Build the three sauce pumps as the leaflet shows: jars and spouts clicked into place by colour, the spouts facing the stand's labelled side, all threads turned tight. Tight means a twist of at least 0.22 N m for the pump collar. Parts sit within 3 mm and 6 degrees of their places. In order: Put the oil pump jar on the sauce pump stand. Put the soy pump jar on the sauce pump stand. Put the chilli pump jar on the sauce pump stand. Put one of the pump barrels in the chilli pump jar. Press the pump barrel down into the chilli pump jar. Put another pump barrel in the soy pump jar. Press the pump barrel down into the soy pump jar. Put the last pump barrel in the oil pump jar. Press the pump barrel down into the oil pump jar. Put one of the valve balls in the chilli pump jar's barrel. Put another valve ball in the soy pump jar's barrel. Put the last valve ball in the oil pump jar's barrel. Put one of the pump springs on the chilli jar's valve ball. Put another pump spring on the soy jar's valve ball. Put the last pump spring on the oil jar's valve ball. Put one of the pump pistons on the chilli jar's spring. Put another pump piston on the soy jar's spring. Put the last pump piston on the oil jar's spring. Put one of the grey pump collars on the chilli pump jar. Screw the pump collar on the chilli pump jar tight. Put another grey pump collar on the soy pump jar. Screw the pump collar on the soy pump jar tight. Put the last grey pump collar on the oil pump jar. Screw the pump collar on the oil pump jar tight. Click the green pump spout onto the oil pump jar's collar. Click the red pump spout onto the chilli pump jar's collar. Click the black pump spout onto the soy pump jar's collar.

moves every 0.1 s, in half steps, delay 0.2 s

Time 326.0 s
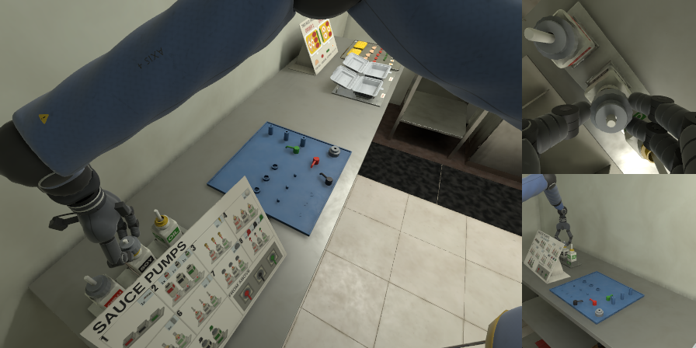C548 R420642320500600501470499595038t500469676i515530678m485530678e521510341

hold
R501500498
R501500498
R502504497
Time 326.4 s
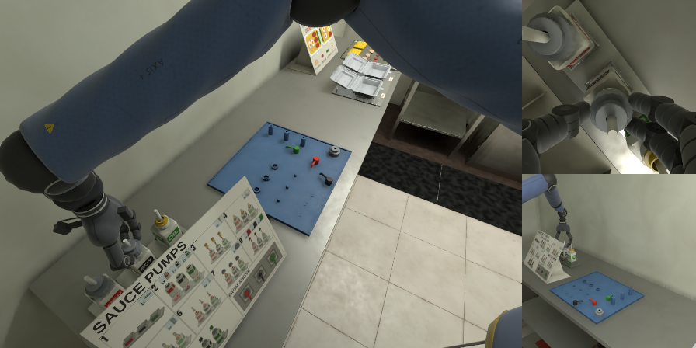C548 R420644320500600501470499595038t500469676i515530678m485530678e520511342

R502504497
R500506497
Rt500512497m500489497
hold
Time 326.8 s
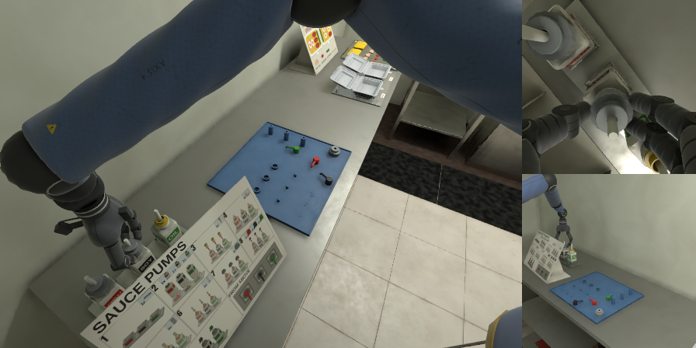C548 R420644320499600501470499595038t500470676i515531678m485530678e520512342

hold
hold
hold
hold
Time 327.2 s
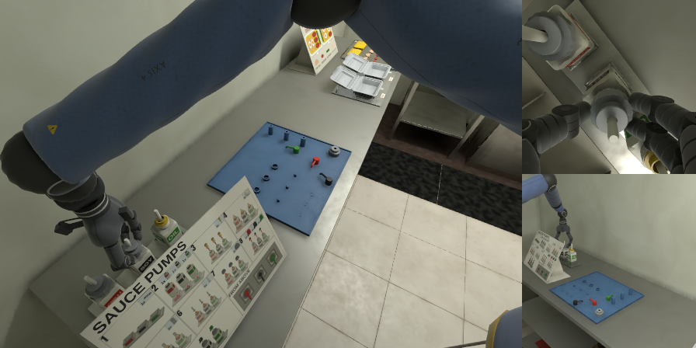C548 R420645320499600501470499595038t500470676i515530678m485530678e520512342

hold
R502490497
R502482497
R501482498
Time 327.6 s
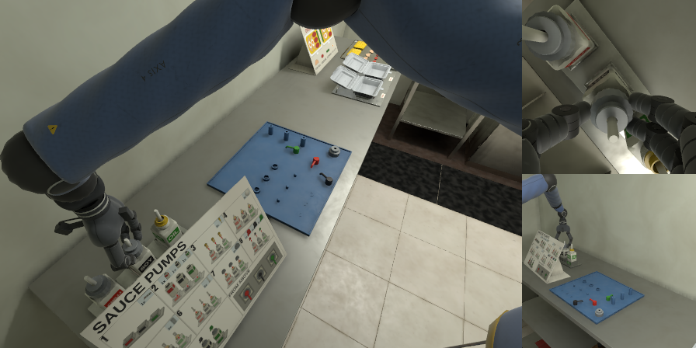C548 R420645320499600501470499595038t500470676i515530678m485530678e520511342

hold
hold
R501498496
hold
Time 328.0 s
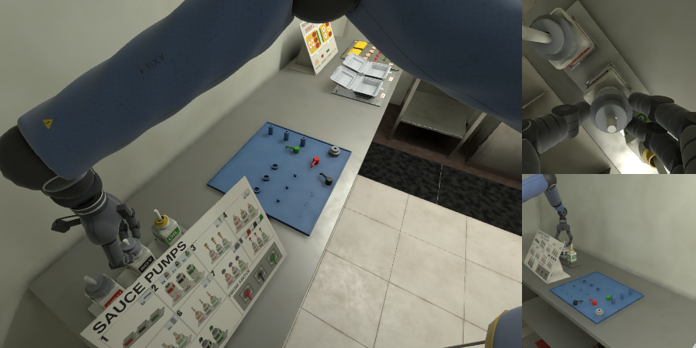C548 R420642320499600501470499595038t500469676i515530678m485530678e521510342

hold
hold
R501500496498498499500
R499504494
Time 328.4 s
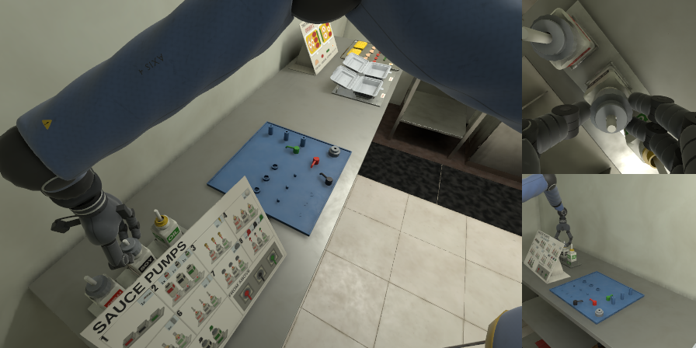C548 R420642320499600501470499595038t500469676i515530678m485530678e521510341

R498506496500500497500
R500504497
R501502498500500500500
hold
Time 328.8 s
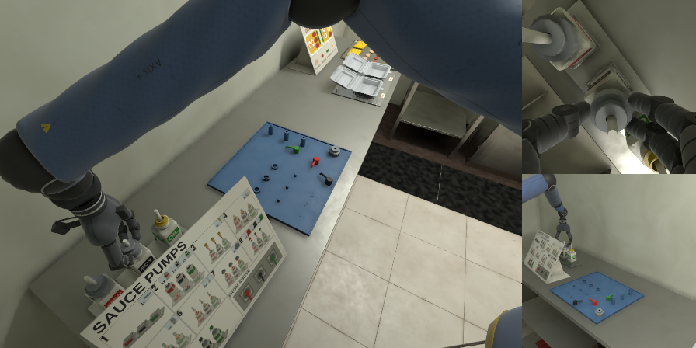C548 R419644320501600500469500595038t500469676i515530678m485530678e520511340

R503500500
R502504497
hold
R501504496
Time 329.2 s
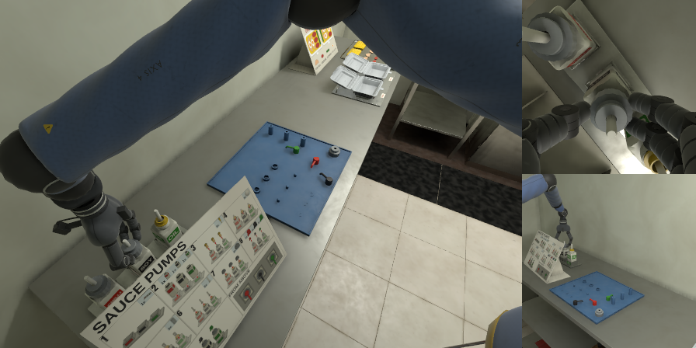C548 R420645320501600500469500595038t500469676i515530678m485530678e520512341

hold
hold
R502500497502526501500
R502498497502556501500
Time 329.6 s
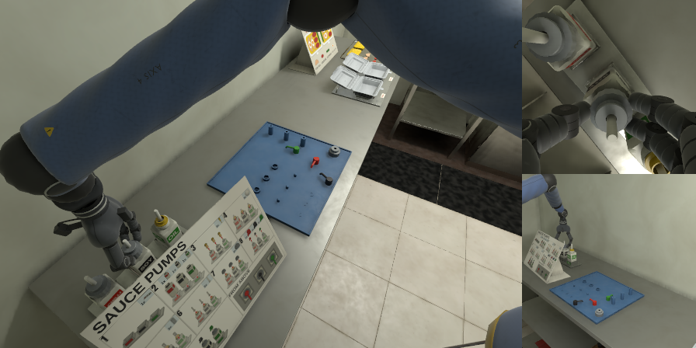C548 R420645320500600500469500595038t500469676i515530678m485529678e520512341

R501498498500586500500
R500500497500604500500
R500498497502614501500t500511497i500490498
R500498497502614501500
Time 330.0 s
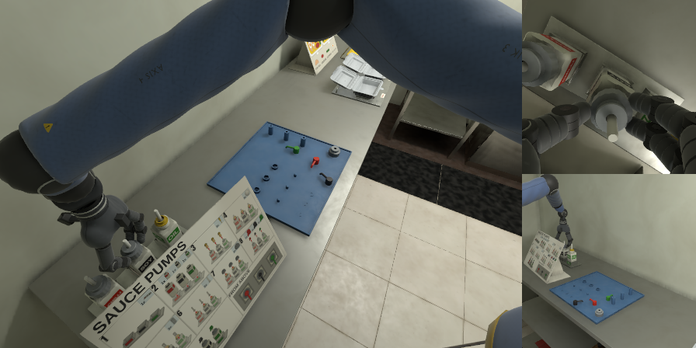C548 R419645320501600500524500597038t500469676i515530678m485529678e520519345

R500498497500612500500
R500498500500612500500
R500498500501610498500
R501498498501608498500
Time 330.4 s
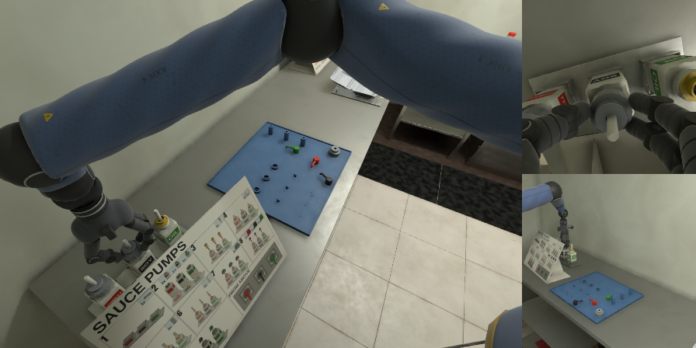C548 R419645320501600499587500549038t500469676i515530678m485529678e520528350

R501498498502608501500
R501498498502606501500
R503496500500606500500
R501498498500604500500
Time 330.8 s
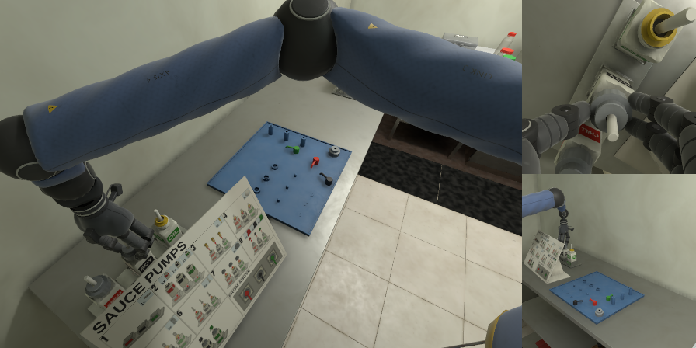C548 R419646321500600499597500474038t500469676i515530678m485529678e520536354

R503498500503602500500
R503496500503602500500e499528502
R503496500500602500500
R503496500500600500500
